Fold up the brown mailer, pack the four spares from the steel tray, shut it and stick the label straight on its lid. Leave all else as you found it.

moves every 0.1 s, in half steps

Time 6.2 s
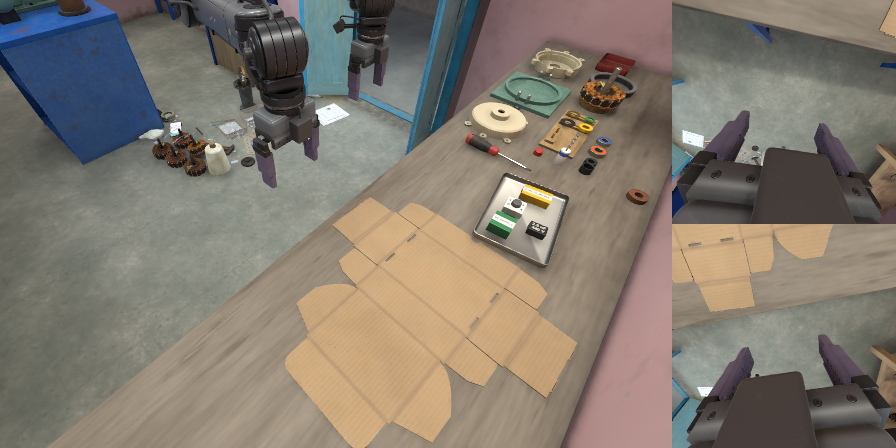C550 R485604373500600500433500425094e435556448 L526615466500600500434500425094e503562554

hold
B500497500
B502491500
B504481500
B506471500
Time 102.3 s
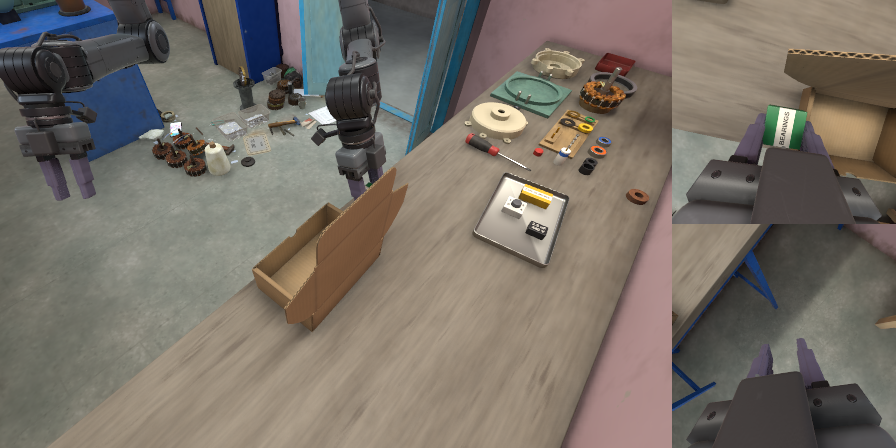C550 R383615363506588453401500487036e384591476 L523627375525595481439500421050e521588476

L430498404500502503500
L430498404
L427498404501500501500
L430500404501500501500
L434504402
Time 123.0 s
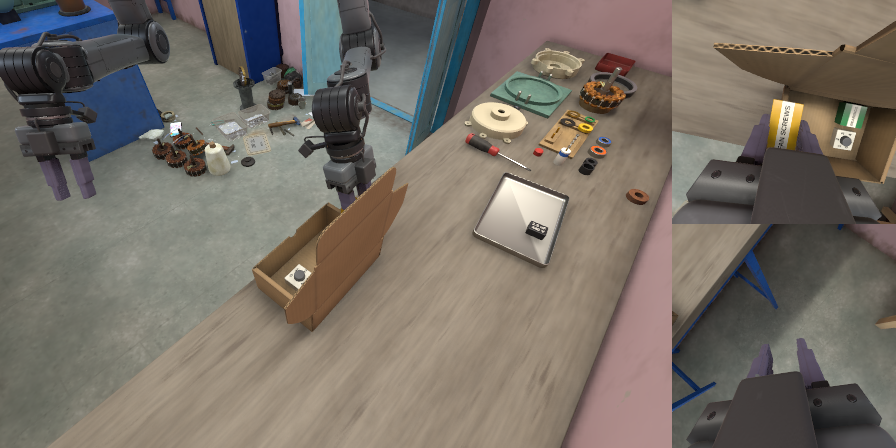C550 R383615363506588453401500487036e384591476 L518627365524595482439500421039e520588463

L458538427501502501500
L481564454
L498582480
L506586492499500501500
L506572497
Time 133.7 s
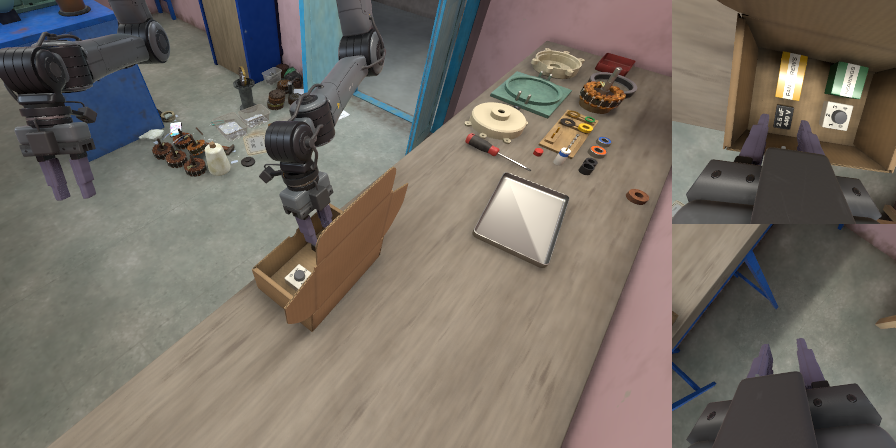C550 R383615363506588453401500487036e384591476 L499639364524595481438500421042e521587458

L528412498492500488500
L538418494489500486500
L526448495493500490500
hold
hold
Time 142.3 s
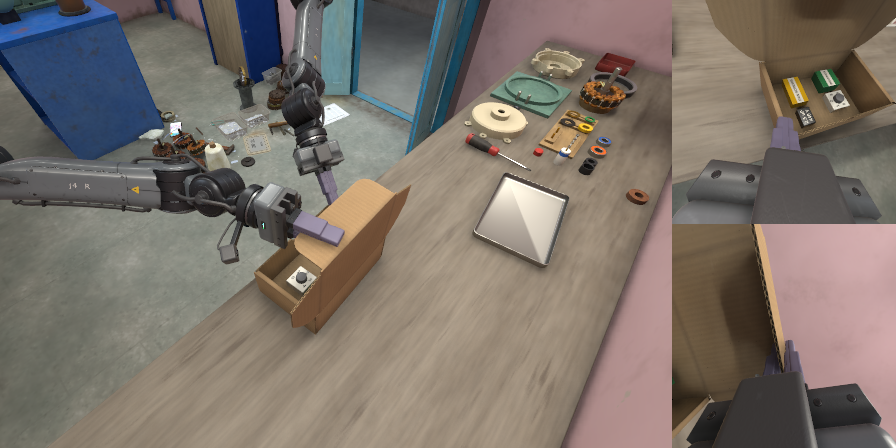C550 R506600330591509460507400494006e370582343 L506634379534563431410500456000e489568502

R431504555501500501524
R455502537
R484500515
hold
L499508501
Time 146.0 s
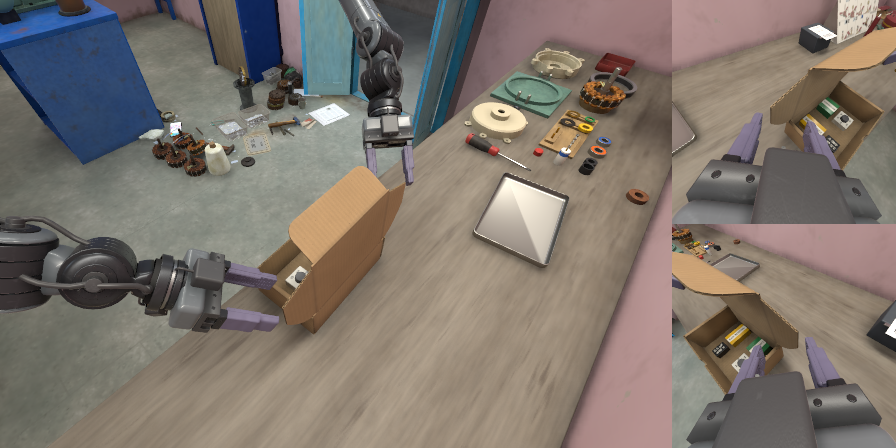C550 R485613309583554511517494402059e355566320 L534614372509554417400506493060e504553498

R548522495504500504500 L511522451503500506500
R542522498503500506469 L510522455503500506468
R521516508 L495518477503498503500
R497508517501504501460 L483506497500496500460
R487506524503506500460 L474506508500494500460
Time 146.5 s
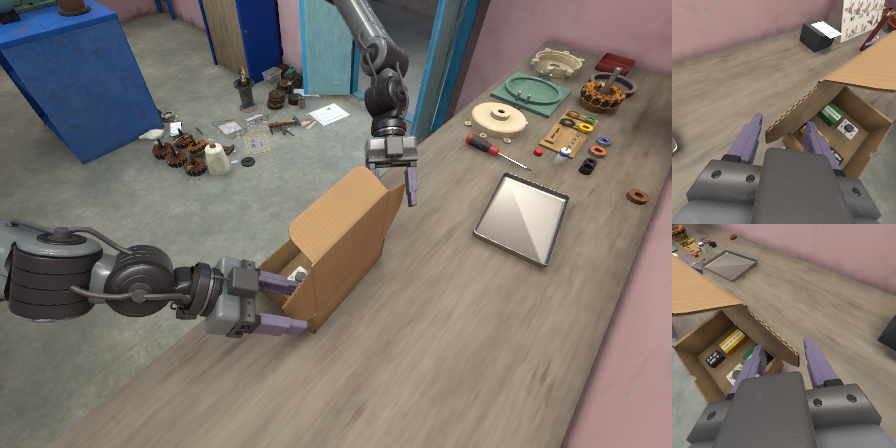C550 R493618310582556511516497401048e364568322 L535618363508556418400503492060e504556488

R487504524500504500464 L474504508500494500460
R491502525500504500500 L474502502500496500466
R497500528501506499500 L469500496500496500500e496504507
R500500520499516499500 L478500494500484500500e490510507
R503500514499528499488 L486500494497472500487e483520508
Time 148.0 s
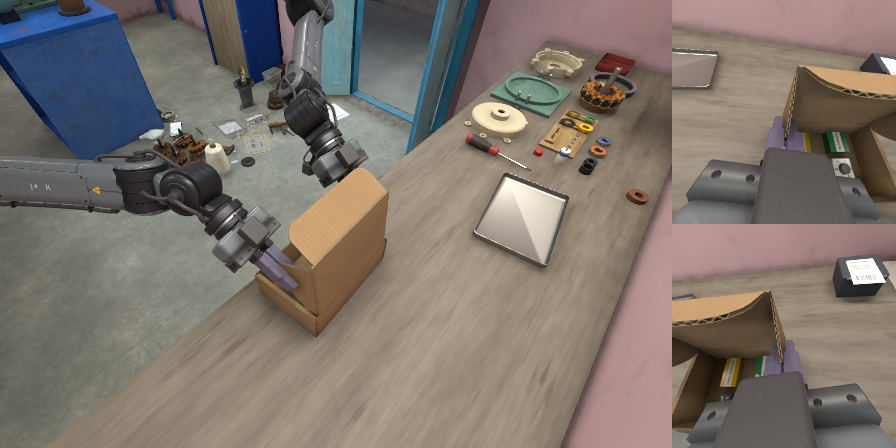C550 R491619321571555455447499416006e363583344 L524619363560555442430501428006e489572482

R504502510500528494500 L492500494494470497500e490510449
R500504511496524490500 L492502497492476494500
R494508511488514484500 L489506503486486486500
R487512512482504478500 L486510508482496478500
R484514512479500475500 L483512511481500474500
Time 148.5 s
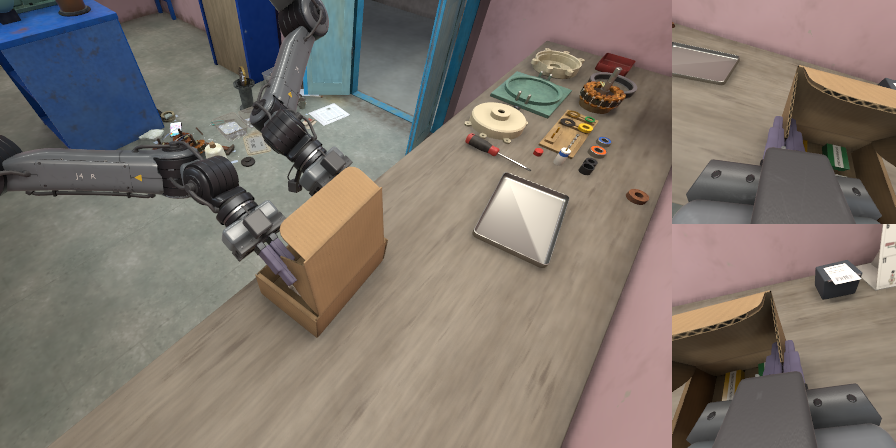C550 R490620323568542440433502426006e368585350 L521621363574542448444498417006e485575473

R486516511478500474500 L486514511479500473500
R487516510479500473500 L487514510479500473500
R487516510479500475500 L488514511479500473500e467518477
R487518510479500475500 L488516511481500474500
R488518508481498477500 L490516510482502476500
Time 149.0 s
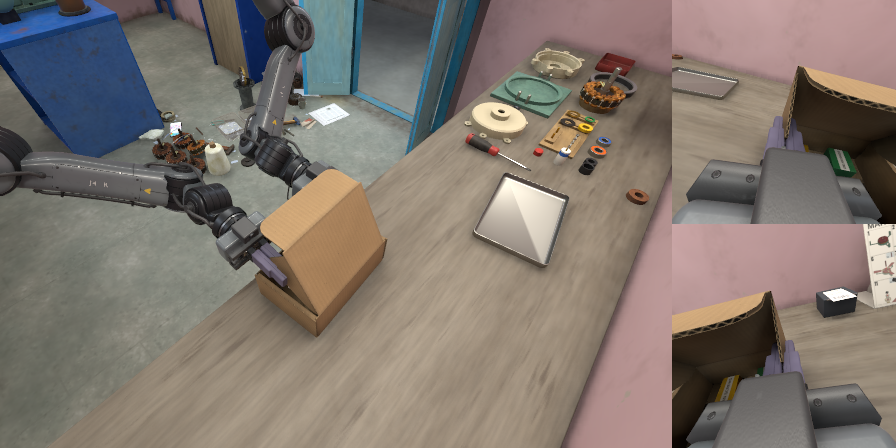C550 R487625326575512435434503425006e368588357 L517625366581512443443497418006e477580467

R491510505488498487500 L493510504489502486500
R497504503
hold
hold
hold
hold
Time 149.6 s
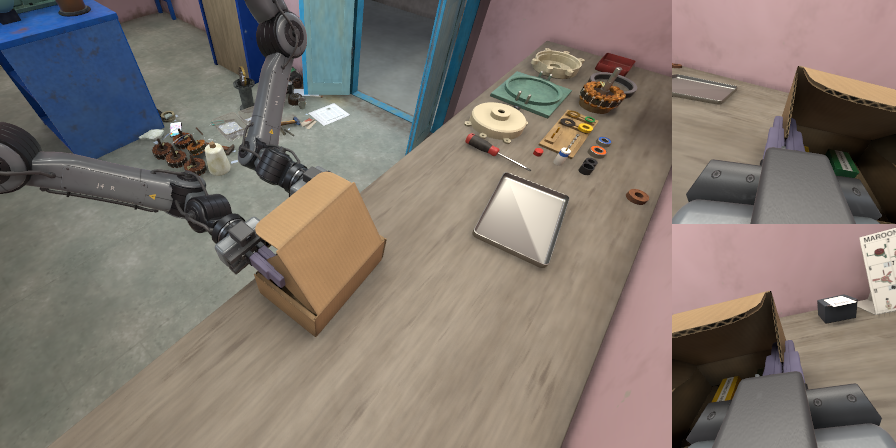C550 R486626327576504435435503424006e369588359 L517626366581504442442497419006e473582465

L500498500
L500496500
hold
L501498499499500499500
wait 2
R501500501499500499516
hold
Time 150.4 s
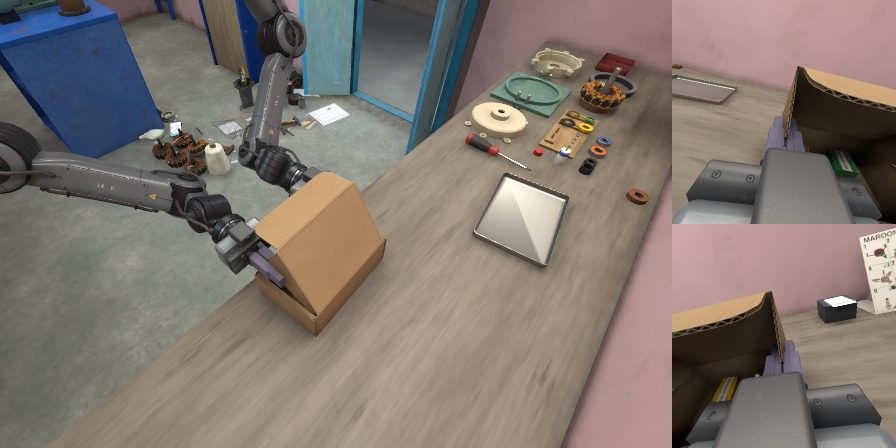C550 R486626327576504435435503424006e369588359 L517626366581504442442497419006e473582465

hold
hold
hold
hold
R480498511499498501500e482498490
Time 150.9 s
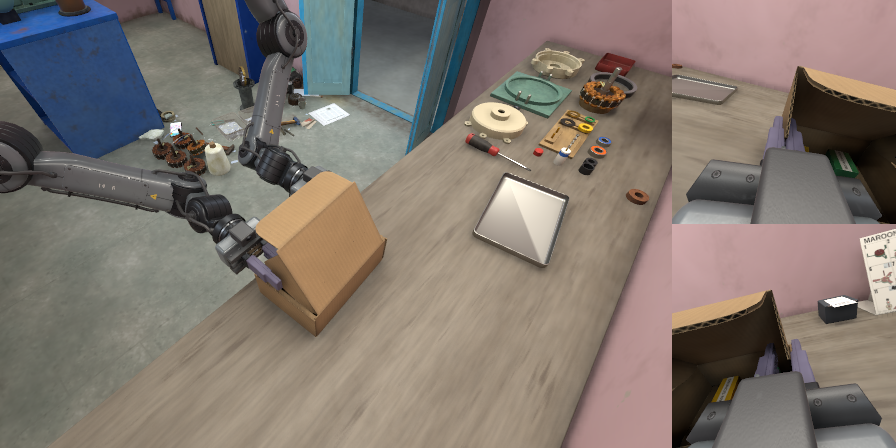C550 R486626327576503435435503424022e370588360 L517626366581504442442497419006e473582465

R445494533498496504500e445498483
R419488531494488517504e409490457
R412476504491478534500e385464411
R424466478486470546504e390438384
R444462473483466549500e411422383
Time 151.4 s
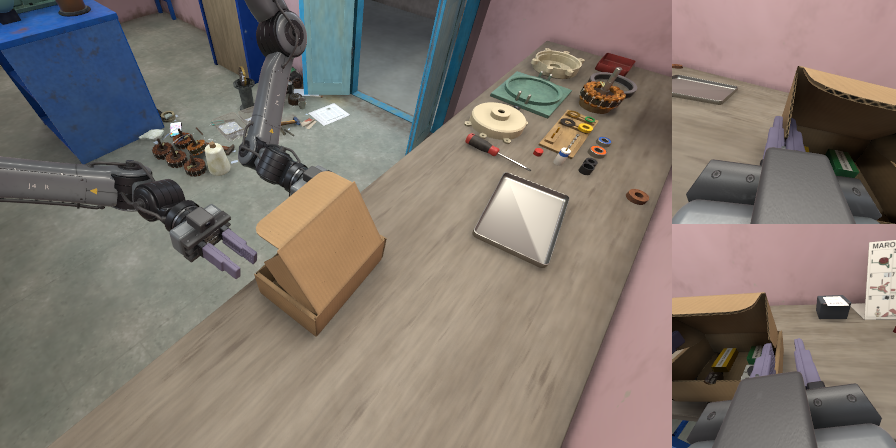C550 R467621330583518447449484416030e346581342 L517626366581505442442497419006e473581465

R469460482483466549510e440418394
R490458490485466551500
R509458495485466551509
R520458498486468549500
R525460501486470546510e531436434
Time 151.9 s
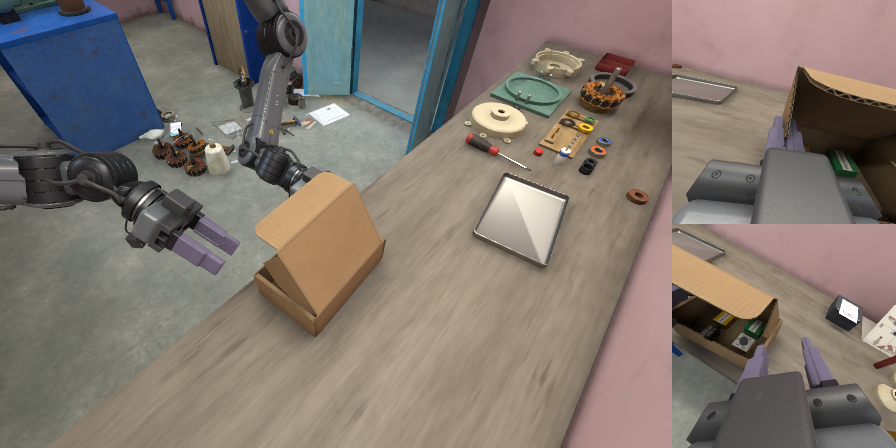C550 R464610328580551468491457410049e338561318 L516626366581505442442497419006e473582465

R524466499488474539500e542444443
R523470498489478532500
R520472500491480531511 L501498501
R523474503491478534500e581480475
R525474503491478534500e604470473
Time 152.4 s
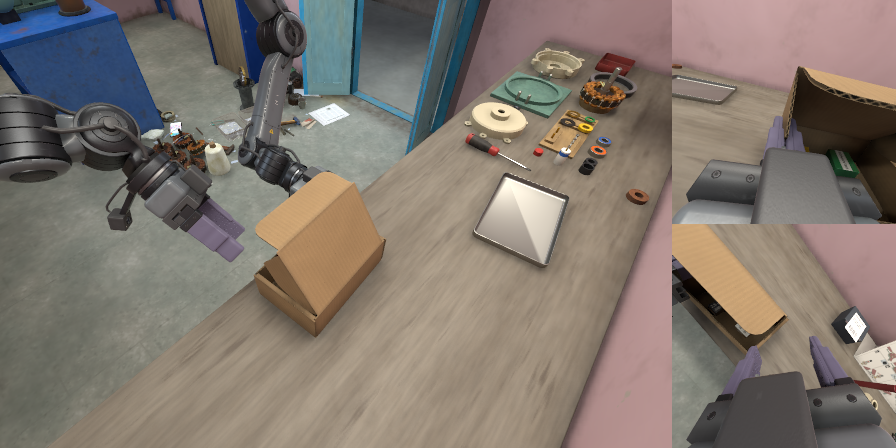C550 R470602329565572477527450418070e353551308 L516626366581505442442497419006e473582465

R531474506489478535500e622466480
R543482525489476541500e657466499
R557488545489472546500e685446514
R566498561489474544503e686426530
R566508564489478538500e666420546
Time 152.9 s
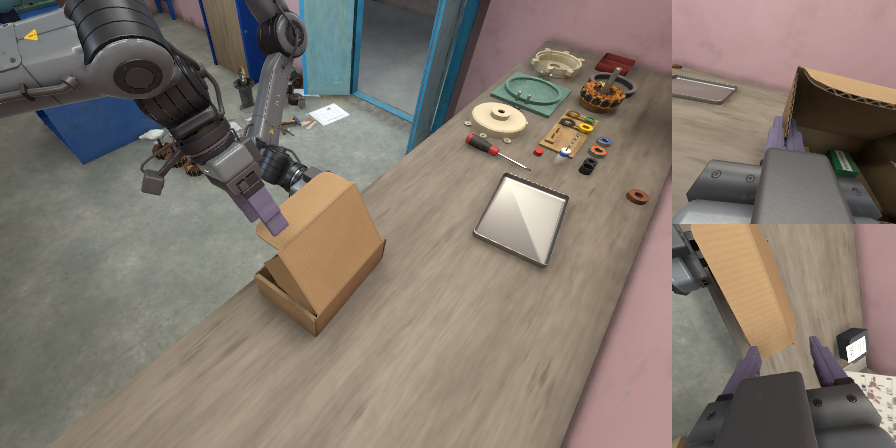C550 R482598337540589481562458434070e394538309 L517626366581505442442497419006e473582465

R557524554491482531500e629436554
R547536535492488521500e589452547
R532550511496494510500e552470531
R520554495500498503477e521484513 L500498500499500499516
R503538497e503498503
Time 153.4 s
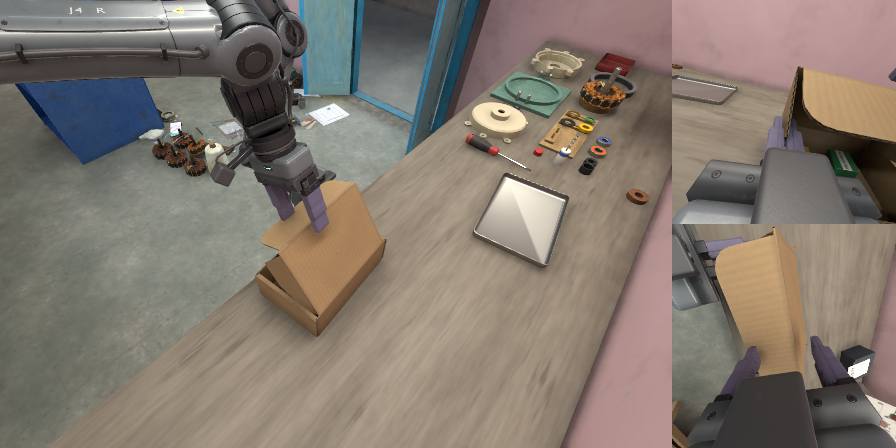C550 R494609344527594479574466443073e416527319 L517626366581505442442497419006e473582465

R490520507e496506498 L499498499
hold
L490502507
L460500527e475516529
L428498546501500501487e453526556
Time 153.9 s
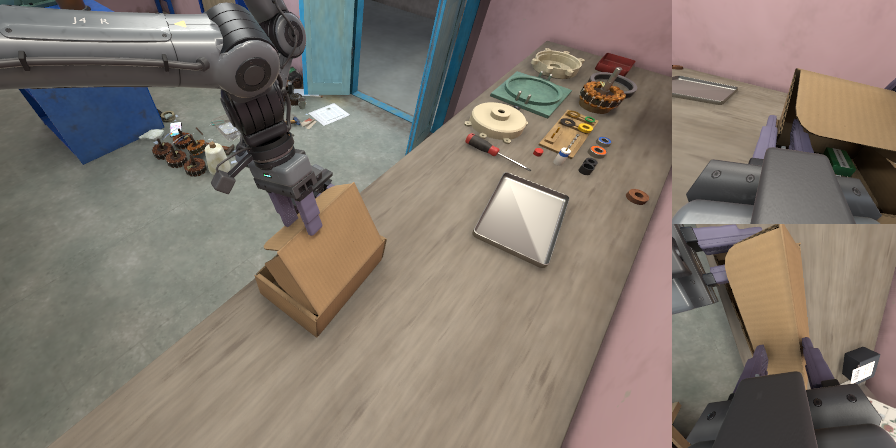C550 R493611345527594479574466443051e415527319 L513626368581504442442497419022e471583468

L410498550507500507500e446526571
L414498535512502513478e445522567
L436512497517506517500e450516537
L460524469519506517500e467508503
L481516474512504510500e486504491
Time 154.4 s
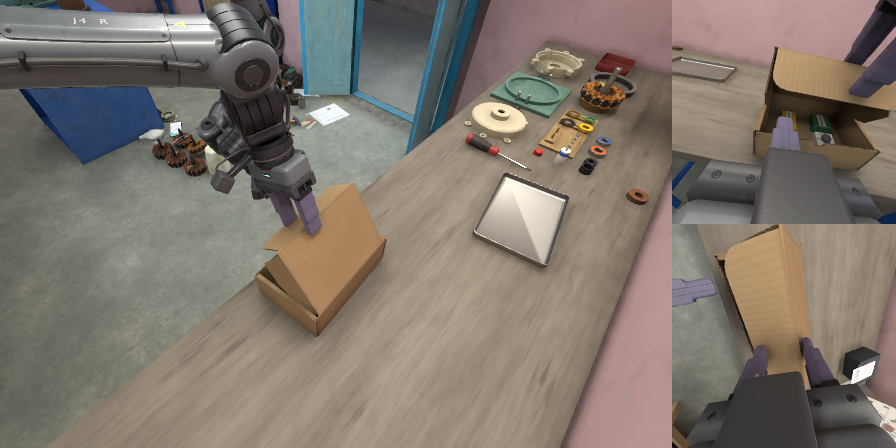C550 R492612345527594479574466443051e415527319 L494628373578522441439500420000e458588480

L495504491504502504500
L499502501
hold
hold
L503502497
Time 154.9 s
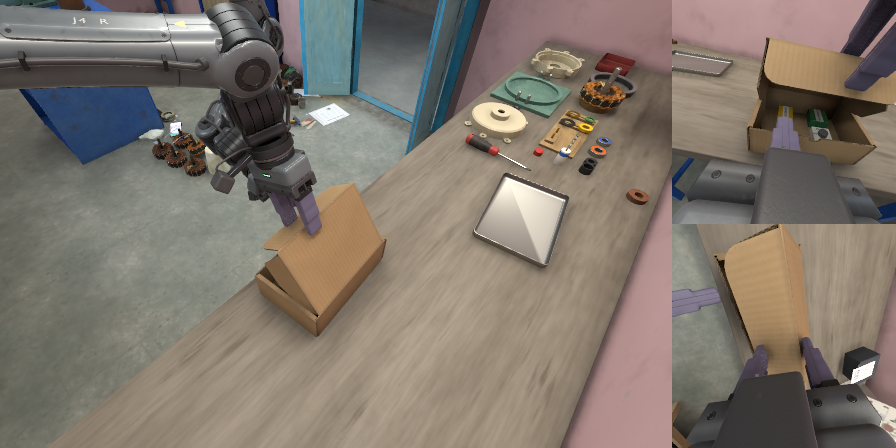C550 R492611345527594479574466443050e415527319 L493629371577524441439500421000e458588480

L514512489500498500500
L525522479
L519526485500498500500
R501504501 L507522496
R499516501 L499514501
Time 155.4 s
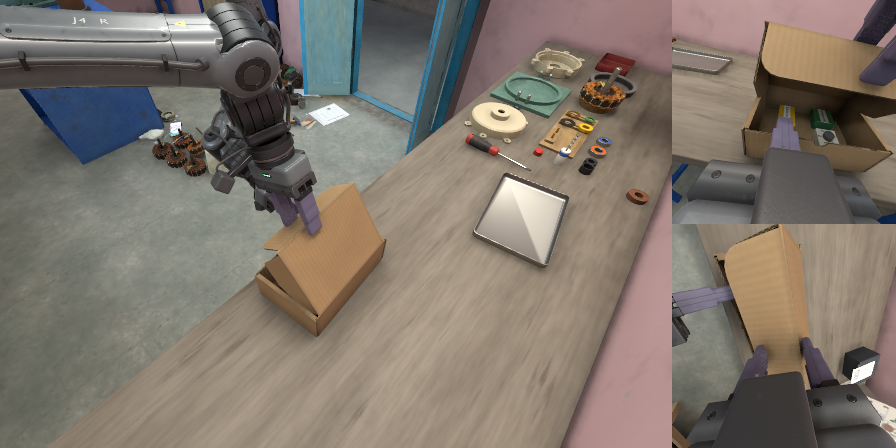C550 R492611345527594479574466443051e415527319 L497633368578523442440500420000e457588475

R497532503500498500500
R499540499
R502538496 L497508503
R502538496
R499538499
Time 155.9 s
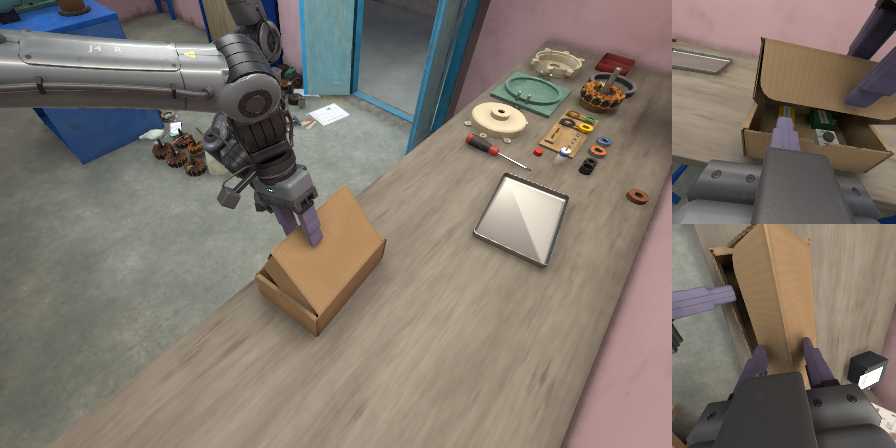C550 R493620345527594480575466443051e415532321 L497634368578523442440500420000e456588475

R494536503
R487536507
R486536508
R486530508
R490520504
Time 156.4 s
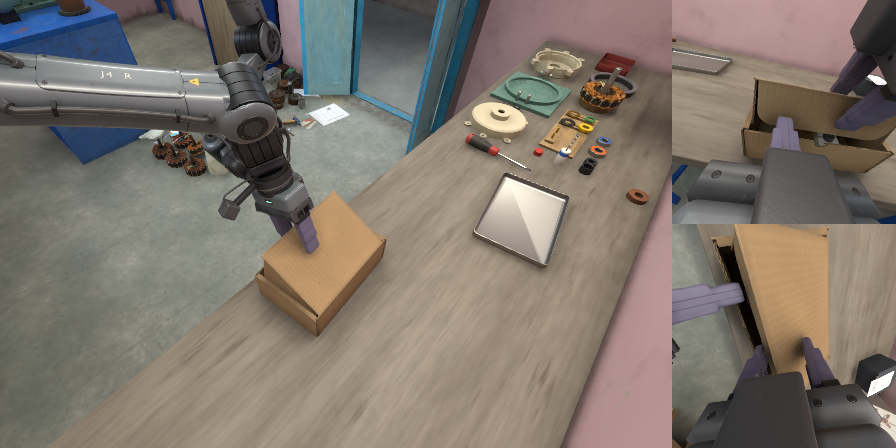C550 R490628347528594479575465443051e414536322 L497634368578523442440500420000e456589475

hold
hold
hold
R493508501500500500519 L487496510
R490512504 L478486518
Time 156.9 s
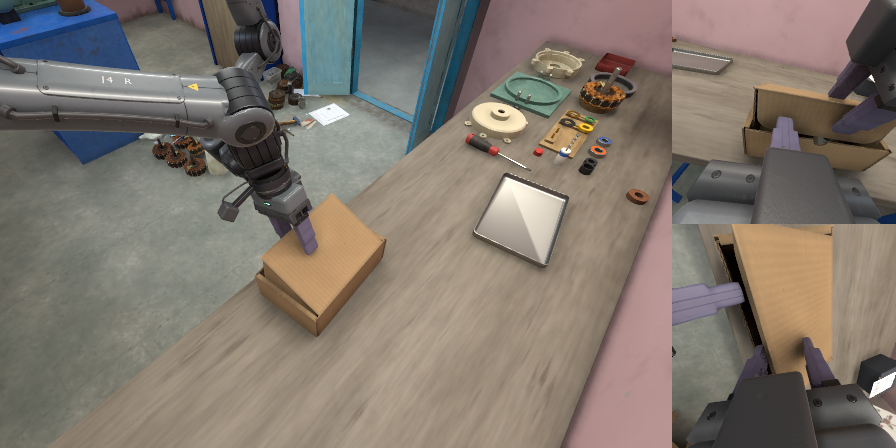C550 R490629347528594479574465443052e413537321 L495633369578524442440500420000e456589475

R481516509 L464480529
R476520515 L457484533
R481524512e498508504 L471490522
R488530508
R496532504 L500500500
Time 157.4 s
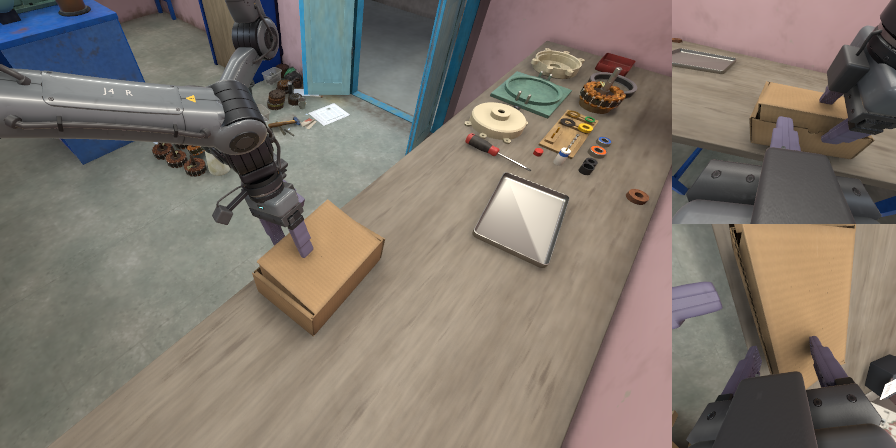C550 R486635350528594479575465443070e412539322 L489630374578524442440500420000e454589481

R497532503
R496528501
R497520500 L503496503503502503500e514498506
R499498499 L515484522515504519500e544488538
R500478500 L533468540530506535510
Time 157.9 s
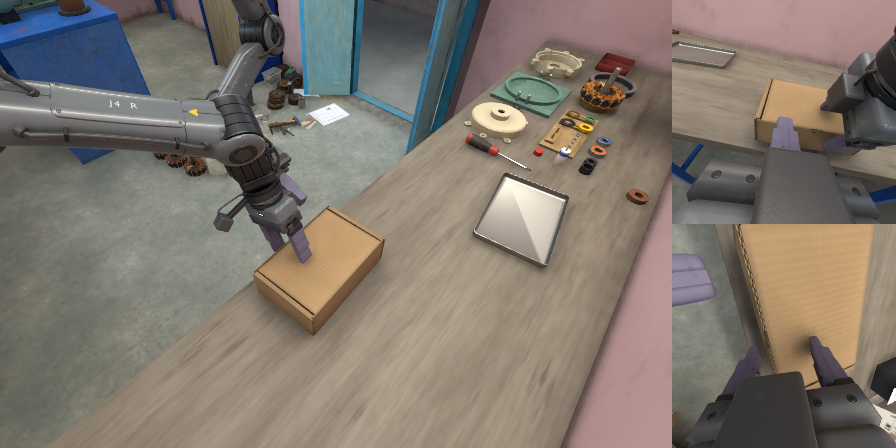C550 R485638350528594479575465443070e412542323 L491628378573536443438500421000e458588484

R504466502 L548460548537510542509
R503466500 L554464542537510542522
R499474499 L550472532529508533500
R499480499 L545480521521506525500e515480541
R500482500 L539488518517504520500e467506526
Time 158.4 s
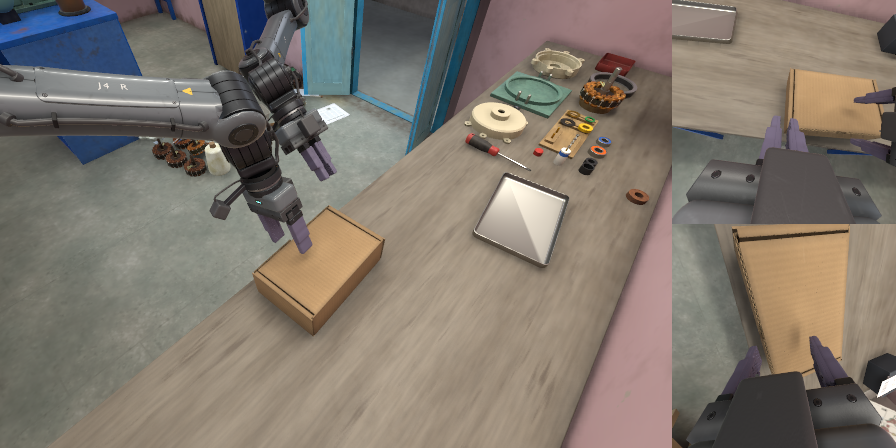C550 R486631350528594479575465443070e412539321 L504619387553571453433501426019e473579500

R500484500 L539488518518504519524e431528503
R499484499 L541486517518506519500e402546467
R499484499 L546486519518504519500e387552422
R499484499 L546488522518504519500e395544384
R500484500 L542490521517504520500e422526369
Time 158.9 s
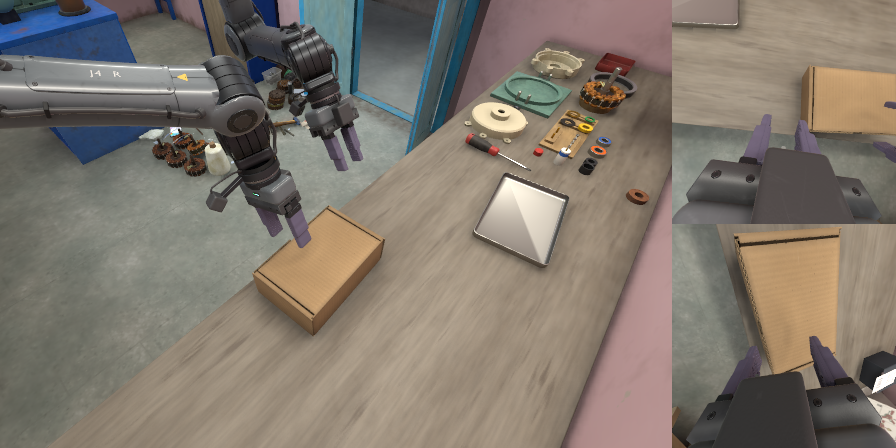C550 R485626350528594479575465443070e412536320 L515616392537586464430500429036e448590486

R501488499 L527494513511502512500e461508413
Le492500472
hold
R500502503 L501500501500500500500
hold
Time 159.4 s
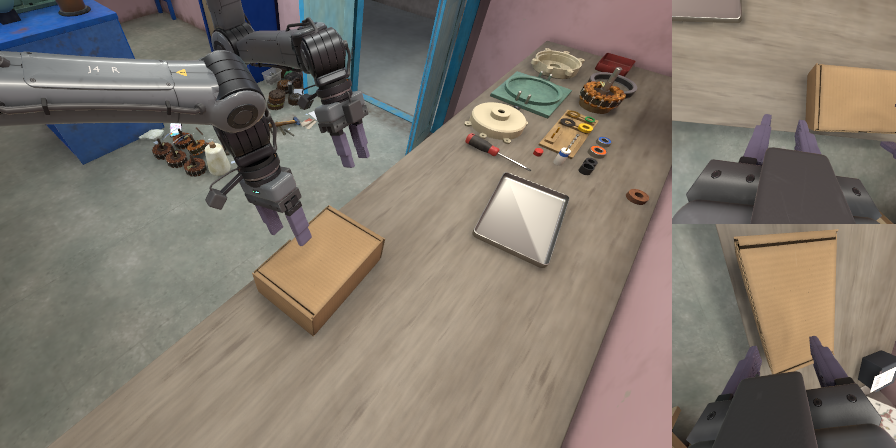C550 R485625350528594479575465443070e412536320 L518615393533588467429500429036e442591475

hold
B500499500
B499491506
L499500499 B499477516
B498462526
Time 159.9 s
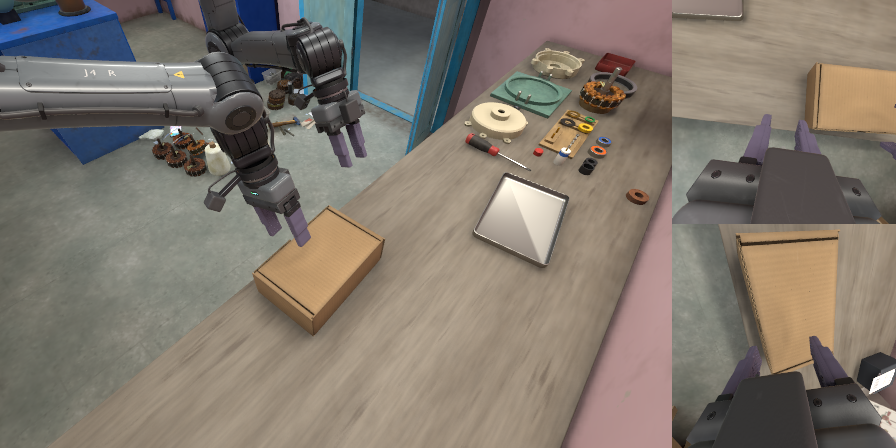C550 R484625349528594480576465446070e412536317 L515615393534588468431500427036e439591473

B498451533
B498448536
B498451534
B498460528
B499474518
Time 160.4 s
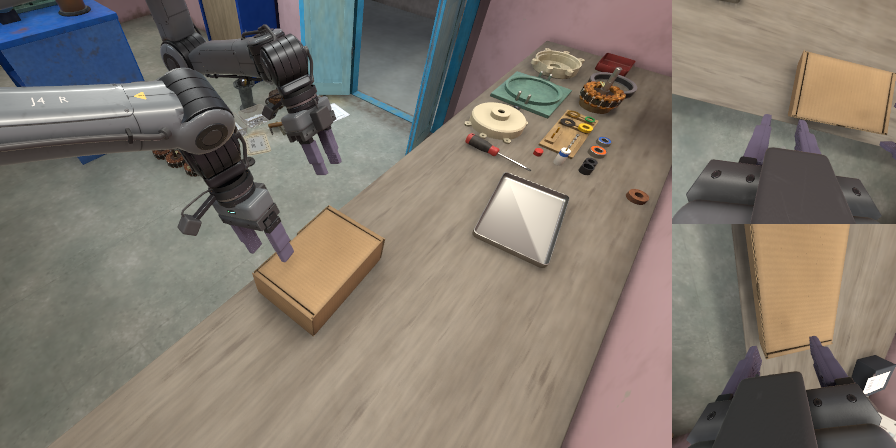C550 R477625340530594484582465455070e410536300 L502615388538588472441499419036e417591458

hold
L506498506
hold
hold
hold
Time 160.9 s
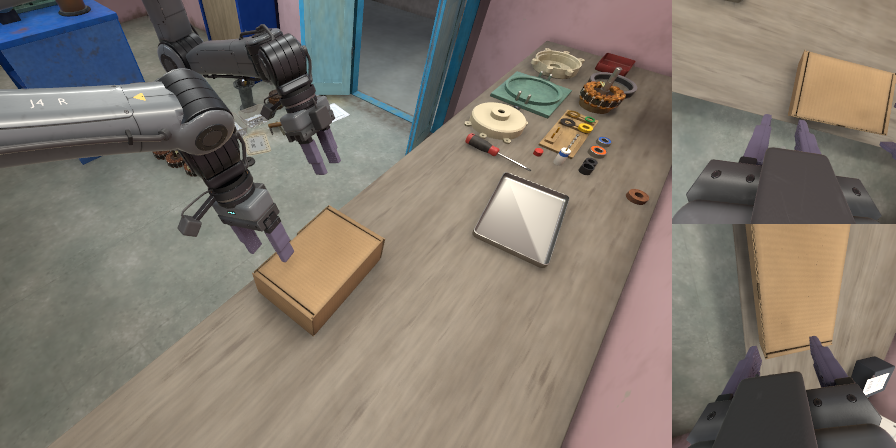C550 R477625340531594484583465455070e410536299 L503615388538588472441500419036e416591457

hold
hold
hold
R500498500e501502499 L499498499e499506493
R500498500e502508496 Le495516483
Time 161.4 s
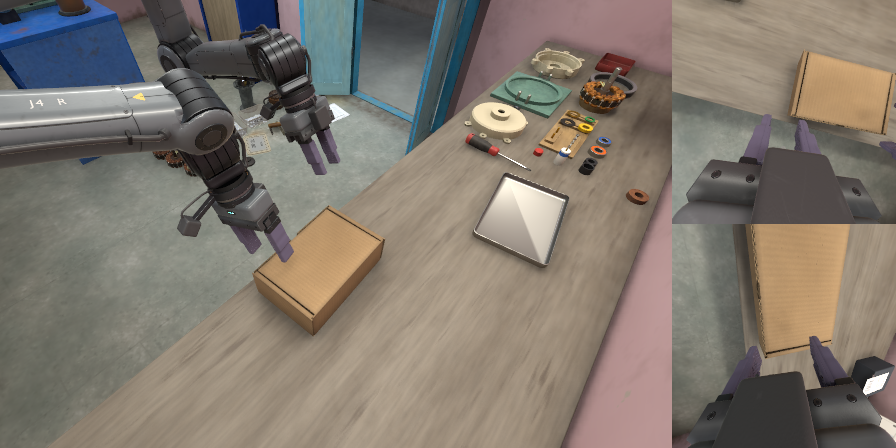C550 R477625340531594484583465456070e410536299 L502615388538588472441500419036e415591456

Re502512496 Le493524476
Re503516494 Le492530472
Re503518494 Le492532469
Re503518494 Le495532469
Re503516497 Le498528472
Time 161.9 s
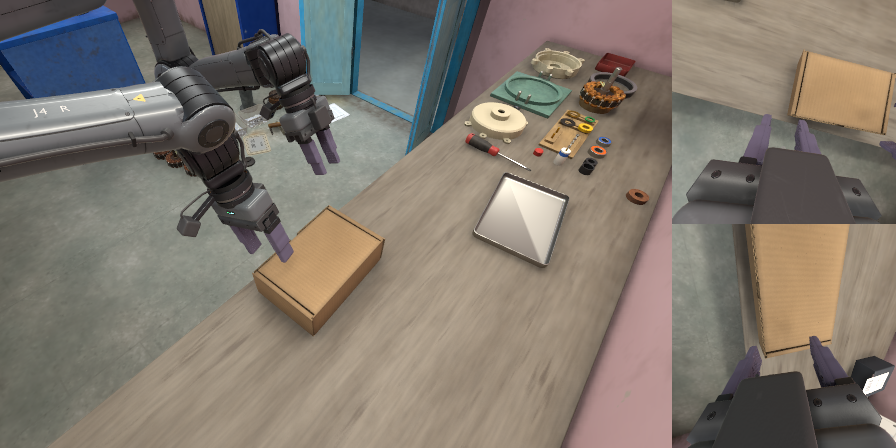C550 R477625340531594484583465455070e410540297 L502615388538588472441500419036e413599449

R500502500e503514497 L501500501e498522477
Re501508499 L501502501e499514487
Le502506496
hold
hold
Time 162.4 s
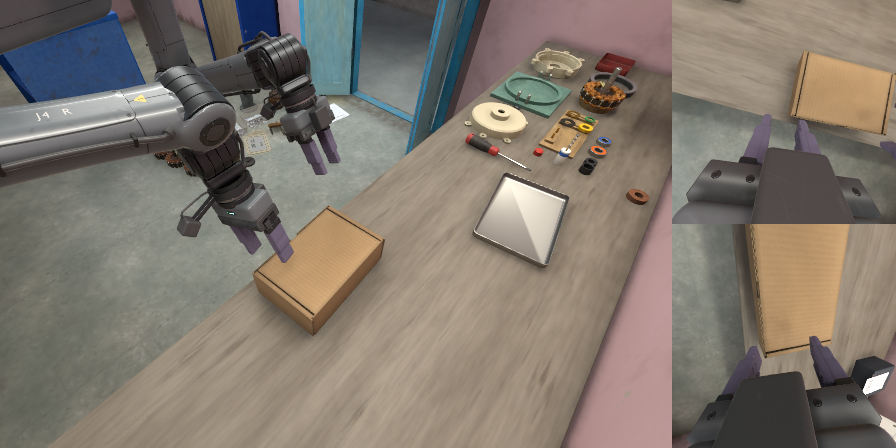C550 R477625340531594484583465455070e411542297 L503615388538588472441500419036e413603445

hold
R500490456489504486485
R501476411479510470471
R500474390475512465500
R502476393475510465462
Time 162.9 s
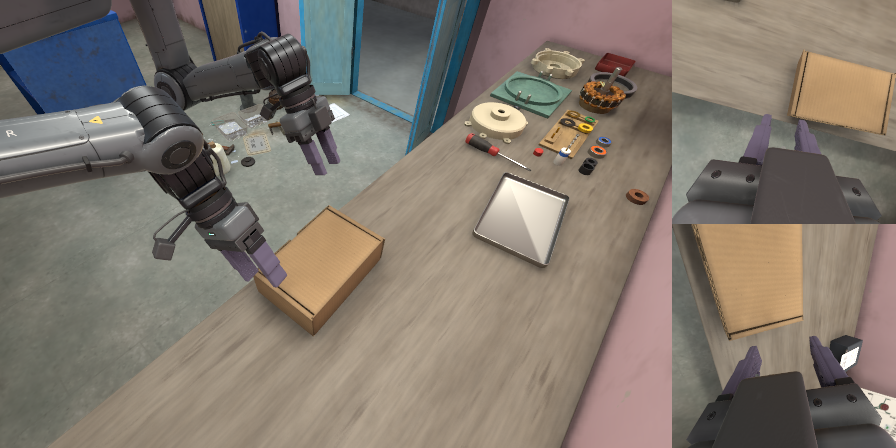C550 R478621322547582468570443457070e403541288 L502615388538588472441499419036e413602445

R508482396477510467500e446482452
R510488394479510470500e450472456
R511494393481508474500e457468464
R512500391482506476500e471458472
R517504393484506477500e488458484
